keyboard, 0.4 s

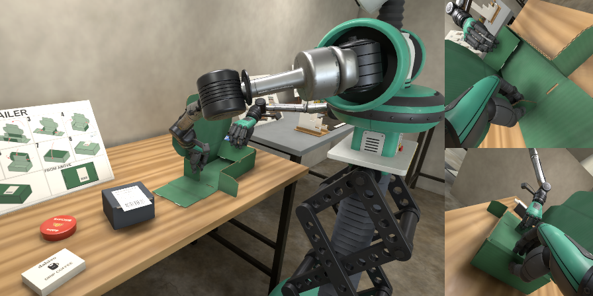R 104 443 1169, -23 92 -32, -53 -40 -75, 18, tips 16 24 124, 21 54 124, 4 59 124, -12 71 121, -28 58 109. L -68 484 998, -18 97 14, -64 -1 -77, 0, tips 15 -40 123, 23 -52 125, 6 -51 122, -10 -43 56, -22 -42 51. Base. Camera 1308, 2 36 93, 100 -6 0

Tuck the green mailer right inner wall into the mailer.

R> d1 f9 s4 i8 l6 z5 thumb 0 2 0 index 0 16 2 middle 0 10 1 ring 0 -2 1 little 0 13 0
